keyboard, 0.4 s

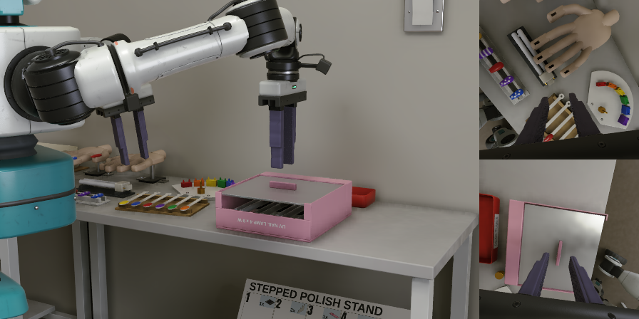R 86 282 1422, 0 100 0, -49 0 -87, 40. L -251 313 1640, 11 98 18, 80 -19 57, 41. Base. Camera 416, 0 19 98, 100 1 0

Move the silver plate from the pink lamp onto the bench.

L> a21 f8 w7 i2 q16 l1
